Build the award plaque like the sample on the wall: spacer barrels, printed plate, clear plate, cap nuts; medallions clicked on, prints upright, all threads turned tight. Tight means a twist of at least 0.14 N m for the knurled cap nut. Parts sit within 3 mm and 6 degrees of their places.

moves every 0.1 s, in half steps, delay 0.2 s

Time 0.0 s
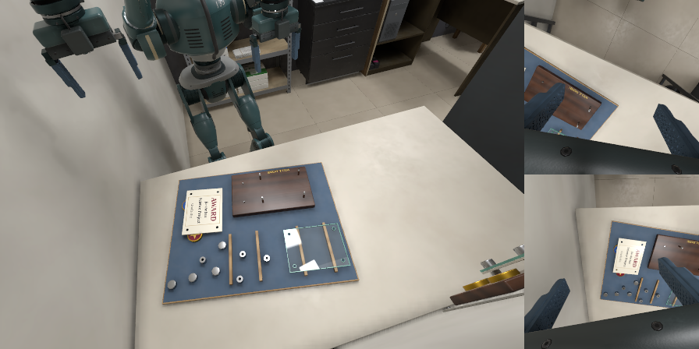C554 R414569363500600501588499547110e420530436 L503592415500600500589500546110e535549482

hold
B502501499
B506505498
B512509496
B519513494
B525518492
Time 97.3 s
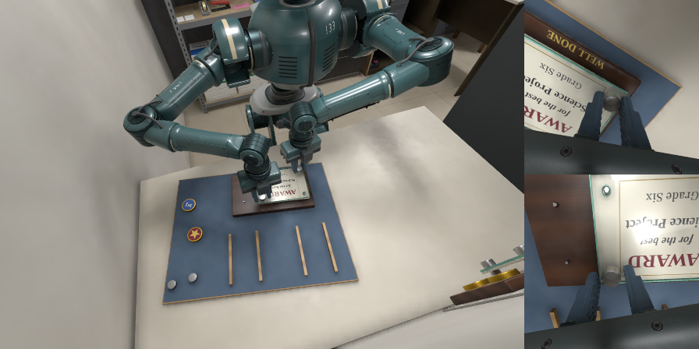C554 R489656342500600500588500547030e417599365 L518656367499600500598501520021e589578380

R500500500500436500500 L499502501500610500500
R500500500500484500500 L499502501500610500500
R500500500500542500500e503494497 L499502501500608500500
R500500500500588500500 L500502500500602500500
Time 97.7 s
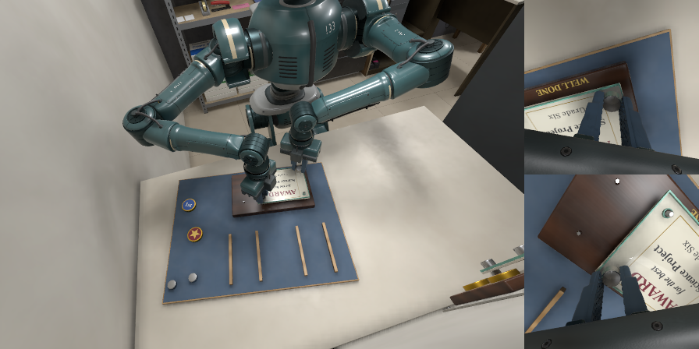C554 R489656341501600500549500587021e417599365 L518656367499600499581500442021e590580380

R500500500500606500500 L500502500500564500500
R500500500500608500500
R500500500500608500500
R500500500500610500500 L500500500500492500510
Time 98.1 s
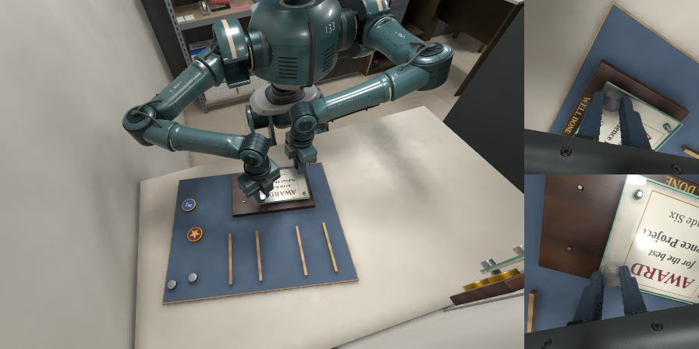C554 R489656341500600500591500541021e417599365 L518656367499600500535500406021e590581380

R501500501500610500500 L500500500500454500500
R501500501500608500500 L500500500500414500500
R501500501500606500500e500498500 L500500500500396500500e496488501
R501500501500608500500 L500500500500392500500
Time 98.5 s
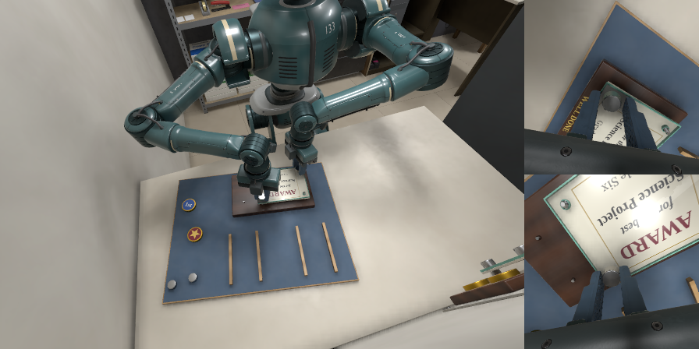C554 R489656341500600500592500460021e417601365 L518657367499600500557500418031e590581380

R501500501500608500500 L500500500500392500500
R501500501500610500500 L500500500500390500500
R501500501500608500500 L500500500500392500500
R501500501500606500500 L500500500500394500500
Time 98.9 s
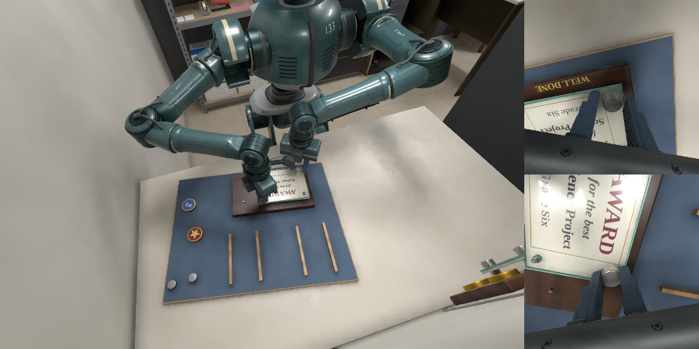C554 R489657341500600500533500405021e417602365 L518657367499600500599501486031e589579380

R501500501500610500500 L500500500500390500500e496486501
R501500501500608500500 L500500500500392500500
R500500500500608500500e500500500 L500500500499392501500
R501500499500608500500 L501500501499392501500
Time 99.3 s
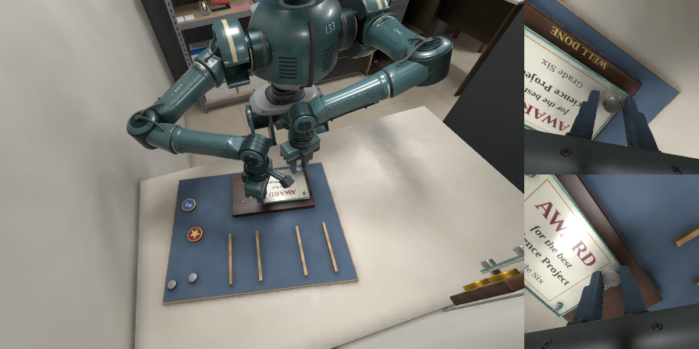C554 R489657342500600500453500412021e418603365 L518657367500600500578500563031e588577380

R501500499500608500500 L501500501501392501500
R500500500500610500500 L500500500501390501500
R500500500500610500500 L500500497500390500500
R500500500500608500500 L500500500500392500500e490484501
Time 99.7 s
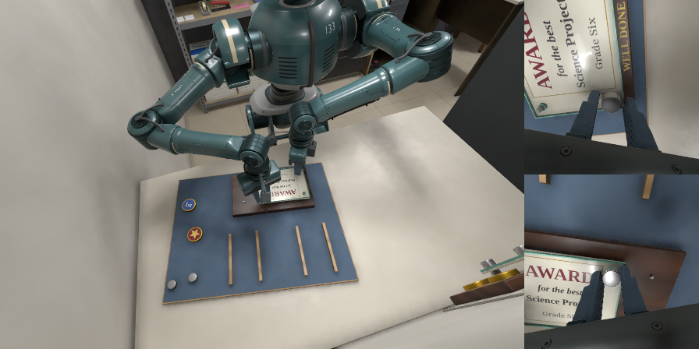C554 R489657342500600501406500465021e418604366 L518657367499600500517500599031e588575380

R500500500500608500500 L500500500500392500500
R500500500500610500500 L500500500500392500500
R500500500500608500500e499502501 L500500500500392500500
R500500500500606500500 L499500501500392500500
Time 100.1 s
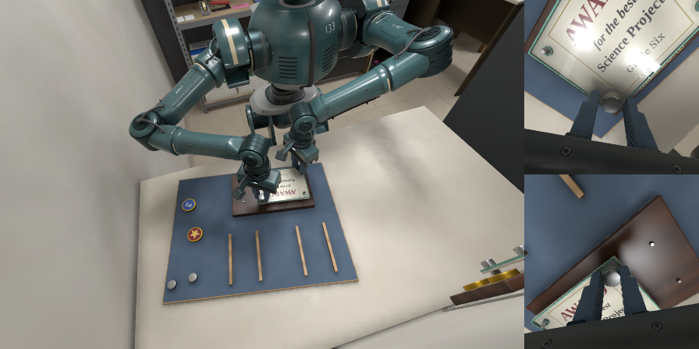C554 R489657342501600500411500546021e418605366 L518657367499600500438500578031e586572381

R500500500500608500500 L500498500500394500500
R500500500500602500500 L500498500500400500500
R500500500500564500500 L500500500500436500500e491484503
L500500500500478500500
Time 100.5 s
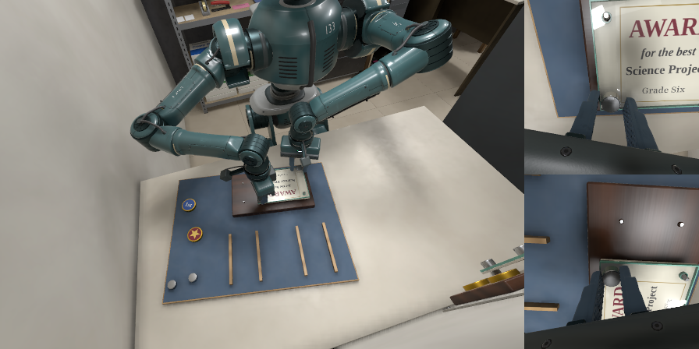C554 R489657342501600500473500596021e418606366 L518657367499600500400499508031e585569381

L500500500
hold
L500500500500494500500
L499500501500456500500
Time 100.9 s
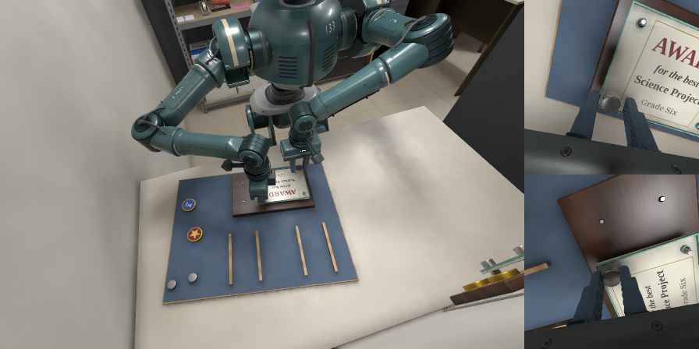C554 R489657341501600500501500600021e418607367 L518657367499600500402499480031e584567382

L499500501500414500500
L500500500500394500500
R500500500500492500510 L501500499500390500500
R500500500500454500509 L500500500500392500500
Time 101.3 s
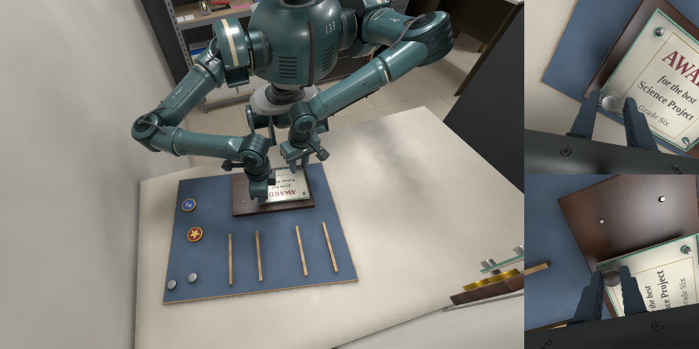C554 R489657341501600500501500600021e418607367 L518657367499600500420499440031e582565382

R500500500500414500500 L500500500500400500470
R500500500499394501500 L500500500500438500500
R500500500499392501500 L500500500500488500500
R500500500500392500500e500490497 L500500500500542500500
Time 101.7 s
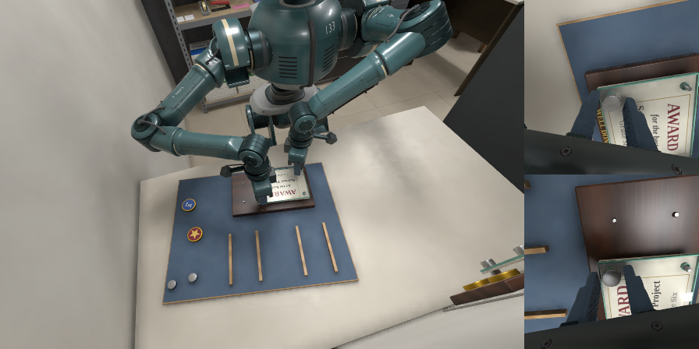C554 R489657342501600500467500594030e418607366 L518657367499600500478500402026e580561383

R500500500500392500500 L500500500500586500500
R500500500500390500500 L500500500500606500500
R500500500500392500500 L500500500500608500500
R500500500500390500500 L500500500500610500500
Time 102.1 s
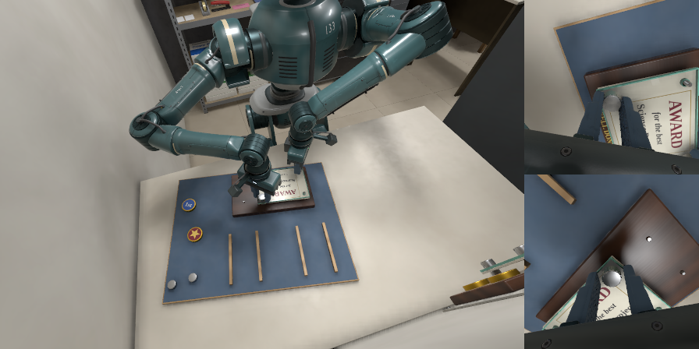C554 R489657341500600500408500539030e418605366 L518657367499600500455500411021e581563383

R500500500500392500500 L500500500500608500500
R500500500500390500500e500488497 L499500499500608500500
R500500500500390500500 L499500499500608500500
R500500500500390500500 L499500499500610500500e503512497
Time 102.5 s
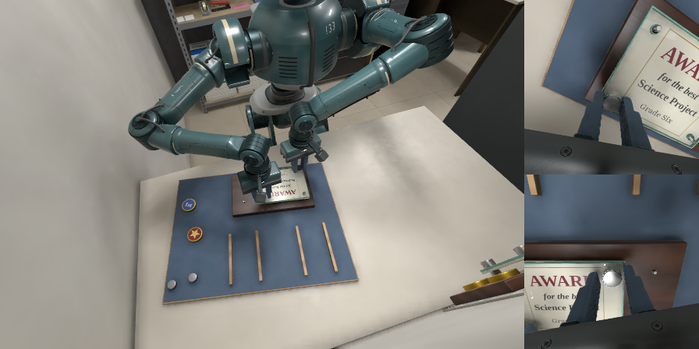C554 R489657342500600500414500450030e417603366 L518657367499600500401499483021e585569381

R500500500500390500500 L499500499500608500500
R500500500500390500500 L499500499500610500500
R500500500500392500500 L499500499500608500500
R499500499500392500500 L499500499500608500500
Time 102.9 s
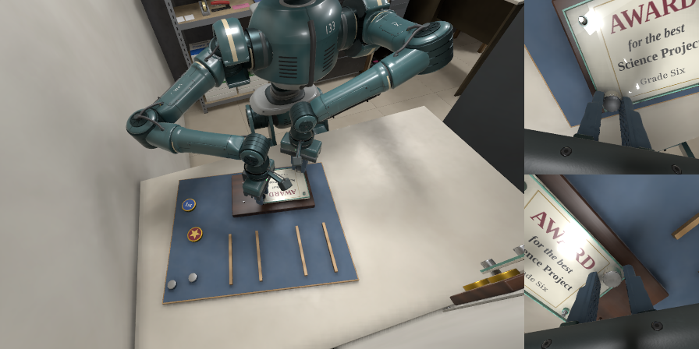C554 R489657342500600500480500402030e417602365 L518657367499600500421499561021e586572381

R499500499500390500500 L497500500500610500500
R500500500500390500500 L497500500500610500500
R500500500500390500500 L497500500499608501500
R499500501500390500500e500490497 L497500500499608501500e501504499
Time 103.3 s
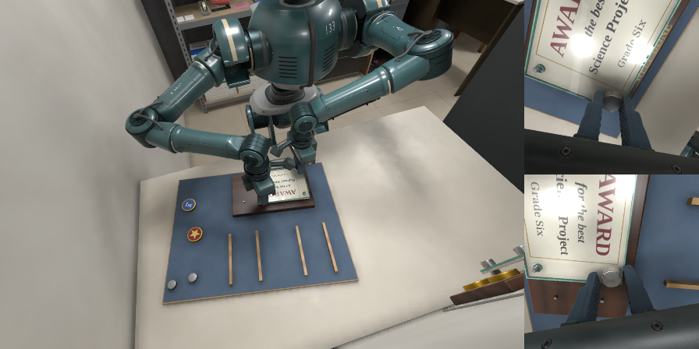C554 R489657341500600500559500419030e417601365 L518657367500600500492500600021e588575380

R500500500500392500500 L497500500500608500500
R500500500500392500500 L497500500500608500500
R500500500500392500500 L499500501500608500500
R500500500500390500500 L499500501500610500500
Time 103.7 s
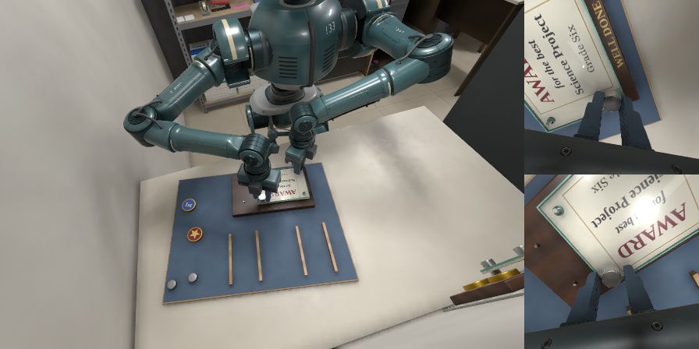C554 R489657341500600500598499480030e417600365 L518657367500600500560500580021e588577380

R500500500500400500470 L499500501500608500500
R500500500500436500500 L499500501500608500500
L499500501500608500500
L499500501500608500500e500502500
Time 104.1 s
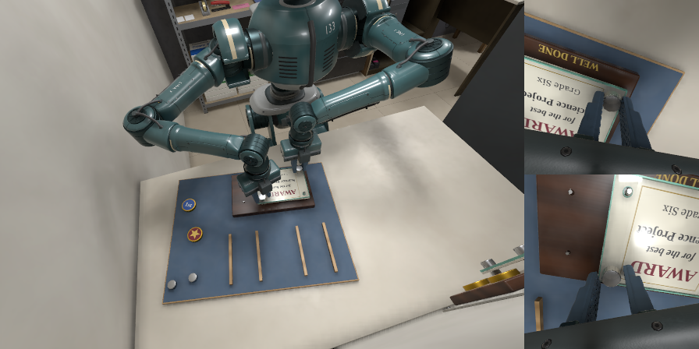C554 R489657341501600500579499561023e417599365 L518657367499600499600501500021e589579380

R500500500500500500500 L499502501500610500500
L500500503500610500500
R500500500500508500500 L500500503500600500500
R500500500500544500500e501494499 L501500501501564499500
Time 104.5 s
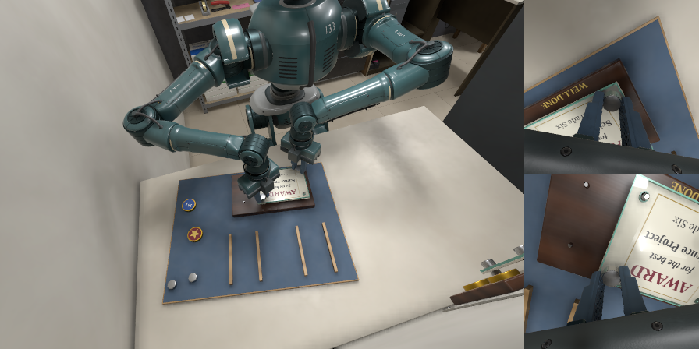C554 R489657341501600500577499564020e417599365 L518657367499600500568500426021e590581380

R500500500500580500500 L501500501501514499510
R500500500500598500500 L500500500500460500509
R500500500500600500500 L500500500500420500500
R500500500500600500500 L500500500500404500500
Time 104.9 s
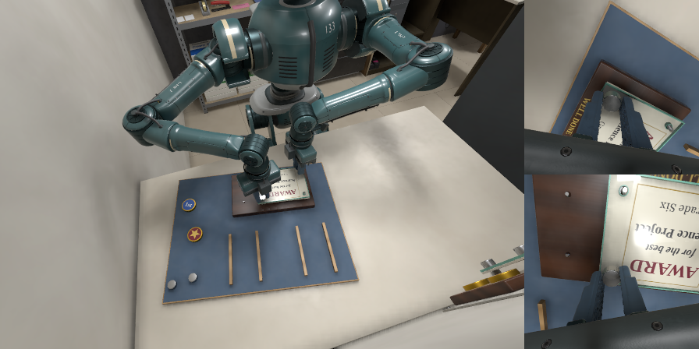C554 R489657341501600500596499527020e417599365 L518657367499600500542500409030e590581380

R501500501500602500500 L500500500500398500500e494492500
R501500501500602500500 L500500500500398500500
R501500501500602500500 L500500500500400500500
R501500501500602500500 L501500499500398500500
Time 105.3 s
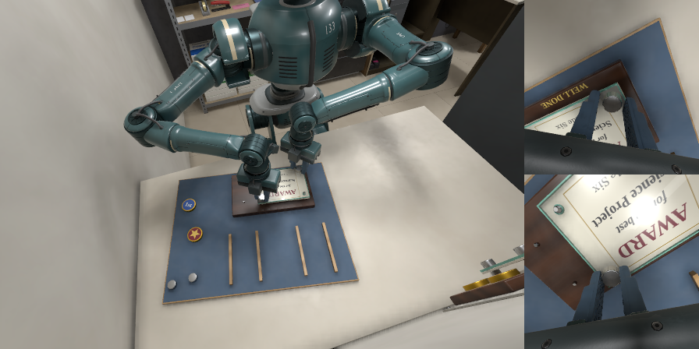C554 R489657341500600500588499453020e417601365 L518657367499600500591500460030e589580380

R501500501500600500500e501498499 L501500499500400500500e497490500
R501500501500600500500 L500500500500402500500
R501500501501604499500 L500500500500398500500
R501500501501602499500 L500500500500398500500
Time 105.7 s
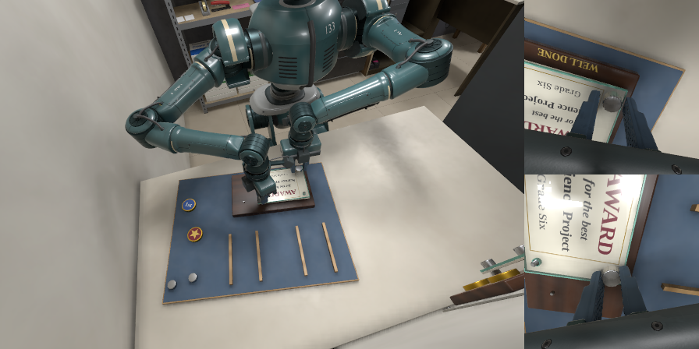C554 R489657341500600500539500408020e417601365 L518657367500600500597500525030e589578380

R501500501500602500500 L500500500499400501500
R503500500500602500500 L500500500499400501500e496488501
R501500499500602500500 L501500501500398500500
R501500499500602500500 L500500500500398500500
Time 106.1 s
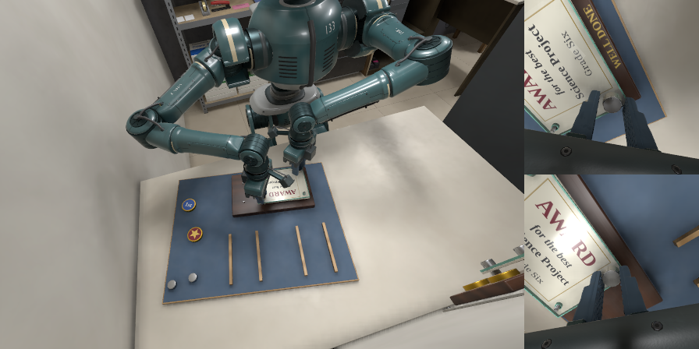C554 R488657342500600500463500407020e417602366 L518657367500600500552501585030e588577380

R501500499500602500500e500500500 L500500500500406500470
R501500499500602500500 L500500500500444500500
R501500499500602500500 L500500500500488500500
R501500499500602500500 L500500500500540500500
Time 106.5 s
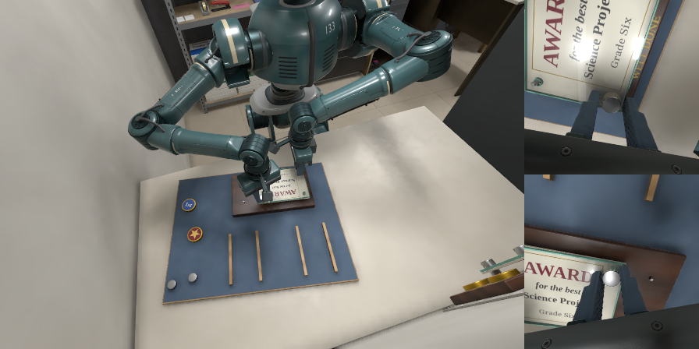C554 R489657342500600500409500459020e418604366 L518657367500600500480500598030e587575380

R500500500500602500500 L500500500500582500500
R500500500500602500500 L500500500500598500500
R500500500500596500500 L500500500500600500500
R500500500500562500500 L500500500500600500500
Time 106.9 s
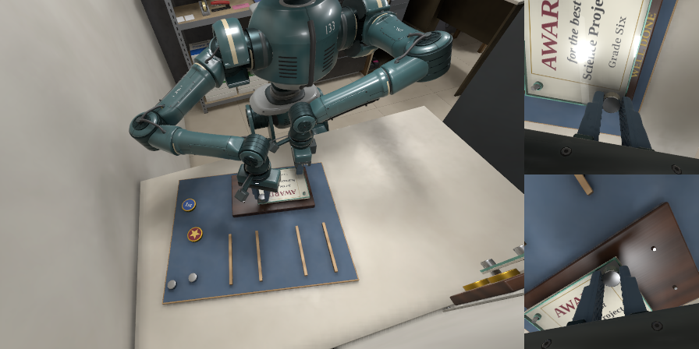C554 R489657342500600500406500534020e418605366 L518657367500600500503500600021e587576380

R500500500500524500500 L500500500500600500500e503504500
Re499492499 L500500500500602500500
L500500500500602500500
L500500500500602500500
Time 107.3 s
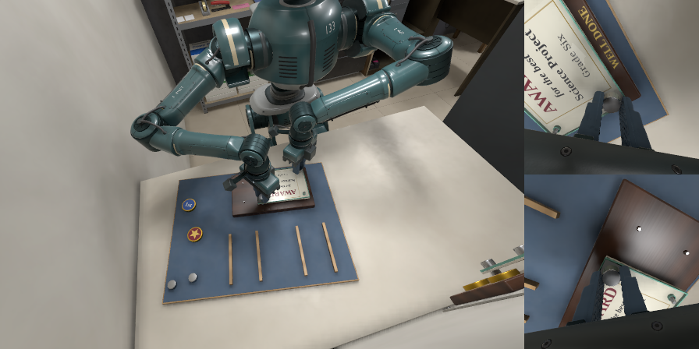C554 R489657342500600500430500572021e418606366 L518657367499600499577501564021e588578380

L499500499500600500500
L499500499500602500500
R499500499500504500500 L499500499500598500500
R499500499500516500500 L500500500500574500500
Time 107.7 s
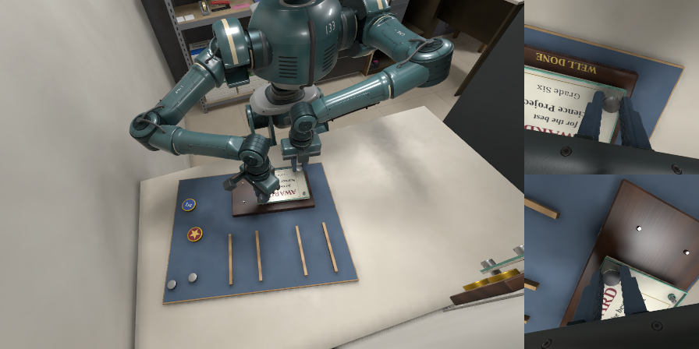C554 R489657342500600500431500572021e418605366 L518657367499600500600501492021e589580380

R499500499500526500500 L499500501500546500500
R500500500500520500500 L499500501500524500500
hold
hold
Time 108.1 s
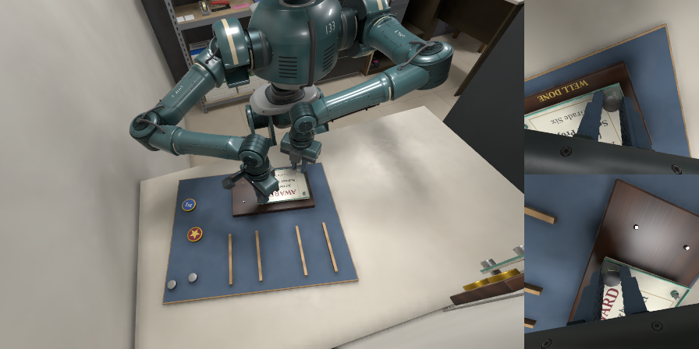C554 R489657341501600500438500578021e418605366 L518657367499600500586501450022e590580380

R500500500500500500511 L499500501500502500511
hold
L500500500500500500500
hold
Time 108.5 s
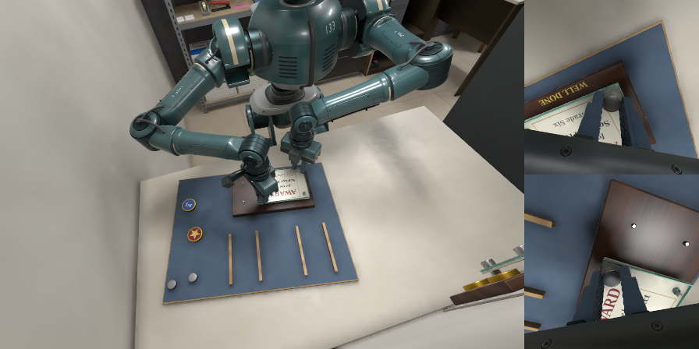C554 R489657342501600500440500580029e418605366 L518657367499600500584501446027e589580380

hold
hold
R500498500 L500498500
R500484500 L500484500
R499468499500498500503 L504468502500500500503
